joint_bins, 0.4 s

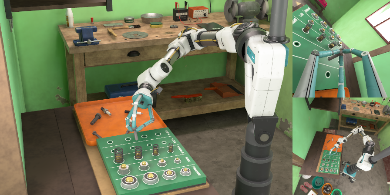R joints 67 59 -86 128 111 -15 21, 481 57 121, 16 95 -28, 91 -3 41, 10, tips 0 -12 198, 10 5 199, -10 6 199. Torso joints 359. Base. Camera 401 1334 825, 3 -91 -41, -100 -3 -1

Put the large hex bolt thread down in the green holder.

64 110 191 107 174 106 50 0 128 128 128 128 128 128 128 128 128 128 128 128 128
